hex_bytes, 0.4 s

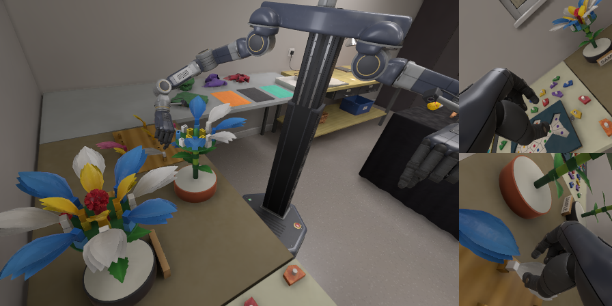R -238 537 809, -26 95 -17, 53 0 -85, 14, tips 15 27 124, 15 67 125, 6 43 74, -10 40 66, -22 40 59. L 375 259 324, -30 94 -17, 82 35 46, 19, tips 15 -23 125, 15 -71 126, 7 -44 75, -10 -40 66, -21 -39 59. Base. Camera 625, 5 57 82, 100 -9 0

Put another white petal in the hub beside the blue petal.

88E7F899D800800800ED97FD8418008027BC800800800800800800800800800800800800800800800800CE2800800800800800800800800800800800800800800800800800800
